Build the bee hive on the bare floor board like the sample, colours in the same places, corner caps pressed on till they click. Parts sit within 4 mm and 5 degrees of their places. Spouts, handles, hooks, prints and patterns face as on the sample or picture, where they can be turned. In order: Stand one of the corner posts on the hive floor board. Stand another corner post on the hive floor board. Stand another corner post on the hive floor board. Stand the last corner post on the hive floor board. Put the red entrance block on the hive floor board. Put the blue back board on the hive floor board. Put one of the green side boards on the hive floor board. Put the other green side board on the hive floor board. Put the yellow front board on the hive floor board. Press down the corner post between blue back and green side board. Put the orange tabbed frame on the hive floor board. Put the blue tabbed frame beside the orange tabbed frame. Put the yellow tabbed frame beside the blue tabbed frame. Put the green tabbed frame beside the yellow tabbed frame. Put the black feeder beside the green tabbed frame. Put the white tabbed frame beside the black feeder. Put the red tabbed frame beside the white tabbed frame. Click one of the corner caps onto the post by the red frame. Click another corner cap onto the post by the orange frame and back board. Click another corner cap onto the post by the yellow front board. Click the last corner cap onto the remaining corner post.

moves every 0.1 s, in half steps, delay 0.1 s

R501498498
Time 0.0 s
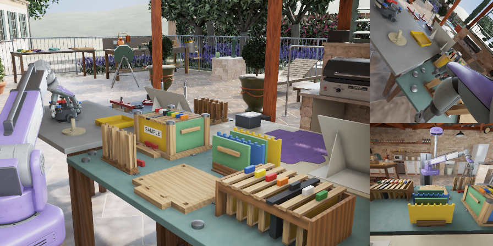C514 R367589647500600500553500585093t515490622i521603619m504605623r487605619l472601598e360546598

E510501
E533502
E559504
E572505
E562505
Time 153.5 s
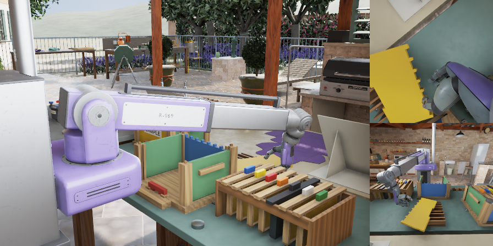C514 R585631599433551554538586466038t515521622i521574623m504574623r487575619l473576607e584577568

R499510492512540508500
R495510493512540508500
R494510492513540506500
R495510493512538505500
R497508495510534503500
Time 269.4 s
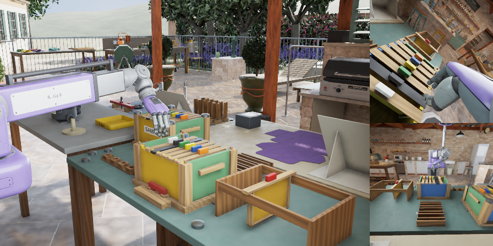C514 R481593579501600498567498426023t515528622i521566623m504566623r488566619l473568608e443544579

R608512432
R608514432501502498500
R605514432
R604514434
R607514434
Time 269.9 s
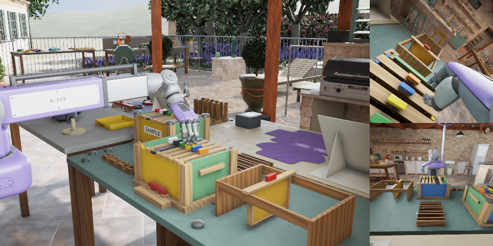C514 R507596563500600499566499425023t515528622i521566623m504566623r488566619l473568608e466547567

R607514434
R608512432
R608512432501502498500
R607512434
R607514434
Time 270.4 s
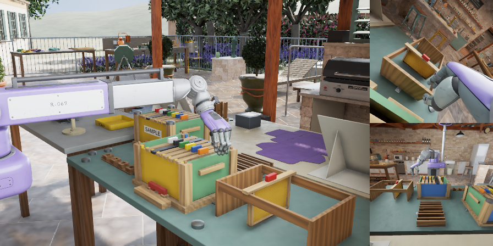C514 R533599547500600499566499425023t515528622i521566623m504566623r488566619l473568608e489549554

R606514435
R600514438
R595512442
R579508451
R561506463500502500500
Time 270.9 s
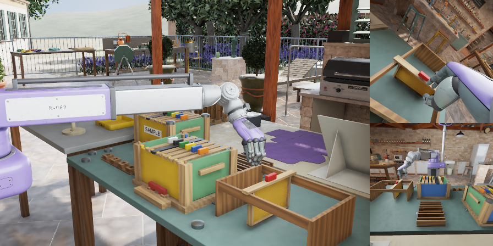C514 R558603532500600500565500424023t515528622i521566623m504566623r488566619l473568608e513552542

R542504473
R528502482
R513500490
R504498495
hold
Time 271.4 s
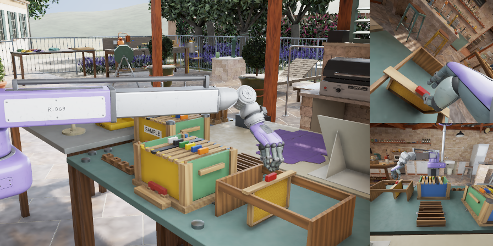C514 R569604526500600500565500424023t515528622i521566623m504566623r488566619l473568608e524554538

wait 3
R497498500
R496498502
hold
R497496500
hold
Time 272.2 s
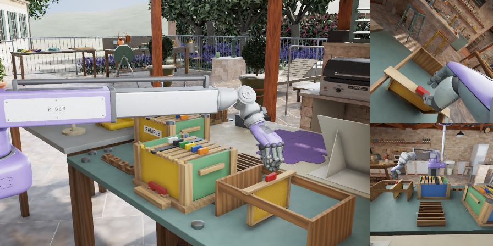C514 R568604526500600499565500424023t515528622i521566623m504566623r488566619l473568608e523554538

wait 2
R501512498
R501524498501498498500
R501536498
R500538497
R498534499
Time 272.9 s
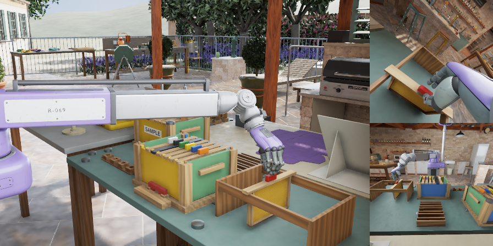C514 R569608526501600500565500424023t515528622i521566623m504566623r488566619l473568608e523557537

R498524499
R498512499
R498504499
R498498499502500501500
hold
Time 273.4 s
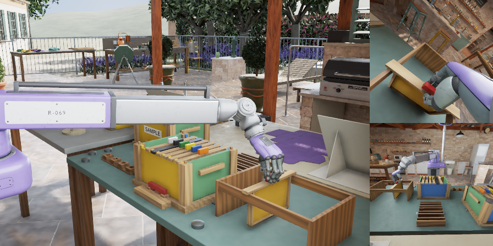C514 R569614526501600500565500424023t515528622i521566623m504566623r488566619l473568608e524562537

hold
hold
Rt500515498i500491498m500495500r500499500l500499500
Ri500490498
Rt501515498i500490498m500494500
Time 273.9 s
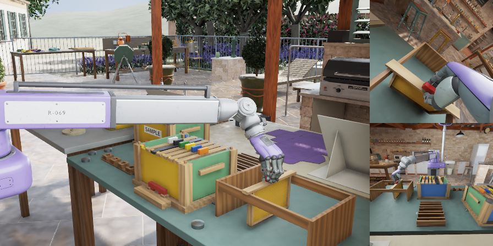C514 R569614526500600501565500424013t515535622i521562623m504564623r488566619l473568608e524562537

Rt502514496i500490497m500493498
Rt503519494m500493498
Rt502519493m500493498
Rt502520493
Rt501520492
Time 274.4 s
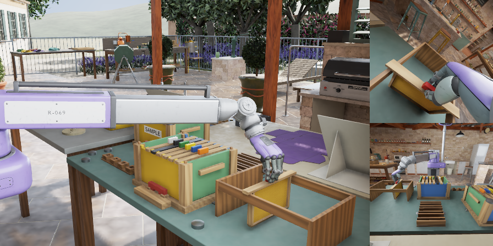C514 R569614526500600500565500424008t515539623i522562622m504562624r488565619l473567608e524562537

Rt501520492
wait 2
R498488499
R498472499
R498444499
R497420497
R498396499
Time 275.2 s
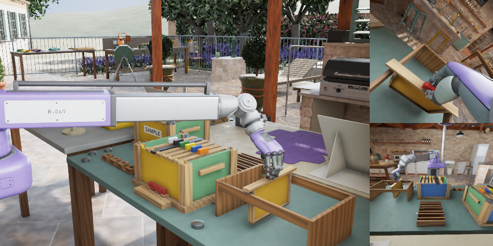C514 R569609526500600500565500424008t515540623i522562623m503563624r488565619l473567608e524558537

R498384499
R498378499
R498376499
R498376499
R493382505
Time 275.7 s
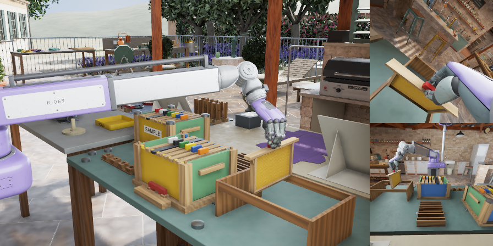C514 R569582526500600501565500424008t515540623i522562623m503563624r488565619l473567608e524534537

R471404525
R444432550
R422462570
R414482579
R411492582
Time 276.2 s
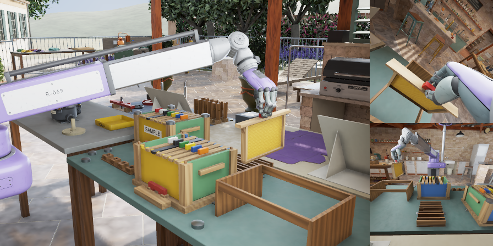C514 R560562535500600501565500424008t515540623i522562623m503563624r488565619l473567608e516517544

R411494582
R411496582
R411496582
R410496584
R411494582
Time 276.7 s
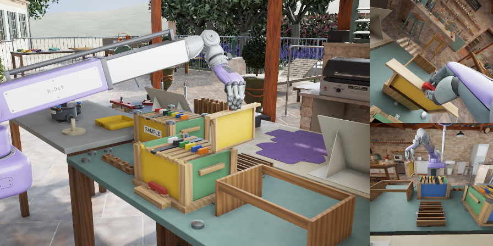C514 R539561555501600500565500424008t515540623i522562623m503563624r488565619l473567608e496516561

R411494582
R411494582
R413496580
R411496582
R413494580
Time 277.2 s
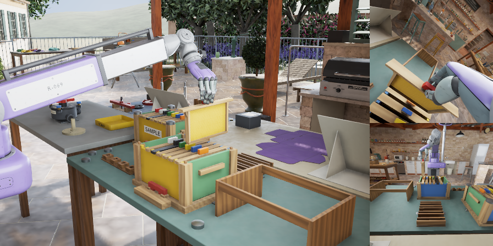C514 R518560575501600500565500424008t515540623i522562623m503563624r488565619l473567608e477516578

R413494580
R413494580
R414494579
R418496574
R427498567
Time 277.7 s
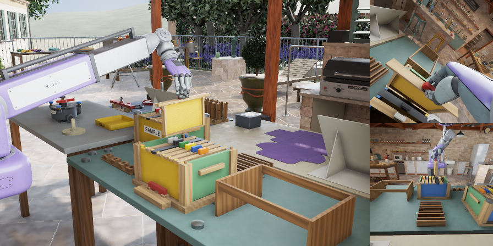C514 R496560595501600500565500424008t515540623i522562623m503563624r488565619l473567608e459515595

R440504554
R452510543
R469514526
R484514513
R495510503
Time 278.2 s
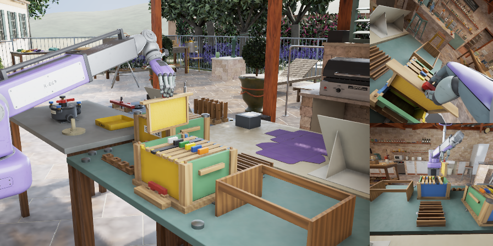C514 R483561609500600500565500424008t515540623i522562623m503563624r488565619l473567608e447517607

R498504499
hold
hold
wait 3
R502498494
hold
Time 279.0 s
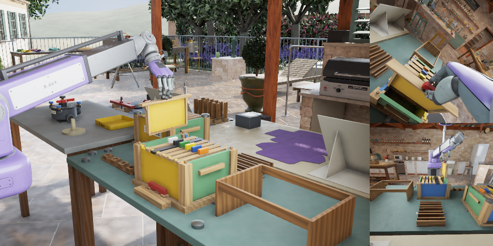C514 R482563609500600500565500424008t515540623i522562623m503563624r488565619l473567608e447518607

hold
hold
R498508496497502500500
R501524496496502502500
R501548496497502503500
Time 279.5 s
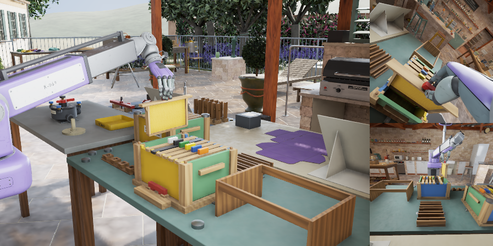C514 R482564609500600499565500424008t515540623i522562623m503563624r488565619l473567608e447519607

R503566497497502503500
R501582496
R500588497
R498590496
R498590496
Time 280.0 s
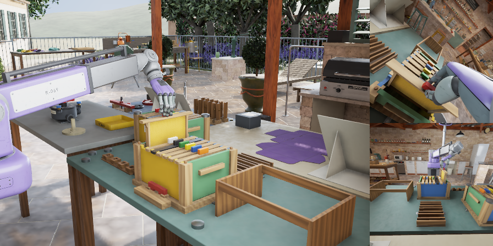C514 R482583609498600498564499423008t515540623i522562623m503563624r488565619l473567608e448533608

R500578497
R500564497
R500548497
R500536497
R500528497
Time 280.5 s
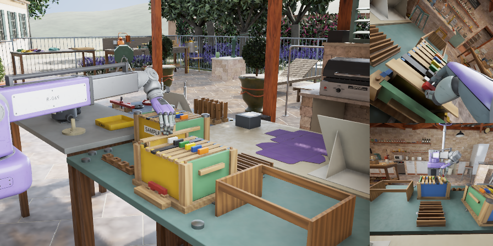C514 R482600609498600498564499423008t515540623i522562623m503563624r488565619l473567608e448549608

R500526497
R500522497
R500516497
R500510497
hold
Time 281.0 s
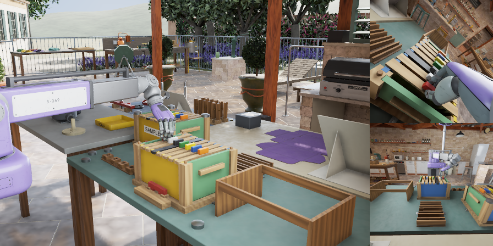C514 R482606609498600498564499423008t515539623i522562622m503563624r488565619l473567608e448554608

Rt502508495
R501500496t502510495m500494498
Rt503512494
Rt503518492
Rt503519491
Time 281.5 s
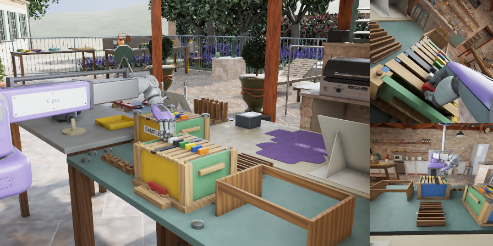C514 R482606609498600497564499423008t515537622i522560622m503561624r488565619l473567608e448555608

Rt502491499i500499500m500499500
Rt504490499
Rt506487500i500499500m500500499
Rt501484500m500501500
Rt497492501
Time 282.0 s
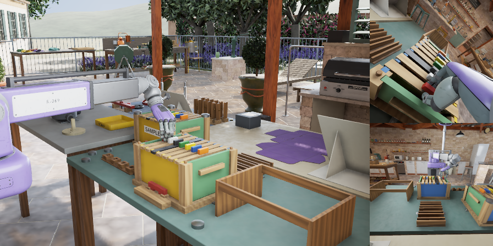C514 R482606608498600497564499423019t520527621i522561622m503560623r488565619l473567608e448555608

Rt496498501
Rt495503501
Rt493504501
Rt496503501m500499500
Rt500501500m500499500
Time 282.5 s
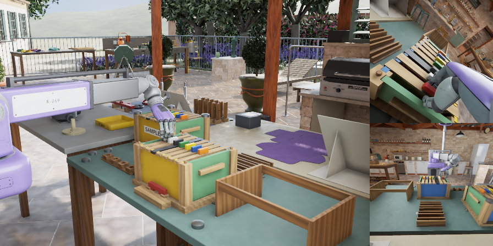C514 R482606609498600497564499423022t512524623i522561622m503561624r488565619l473567608e448555608

Rt503499500m500500499
Rm500501500
Rm500501500
Rm500500501
R500498497
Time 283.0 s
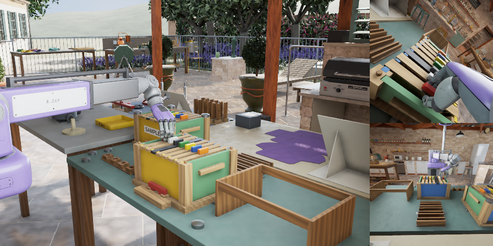C514 R482606609498600497564499423022t515524623i522561622m503561623r488565619l473567608e448555608

R501488496i500499500m500500499
R502474494i500501500m500500499
R502446494500498500500t500499500m500501499r500501500l500501500
R496428499500494500500t500498500i500503500m500502500r500502500l500502500
R464442517499486502500i500505500m500506500r500504500l500504500
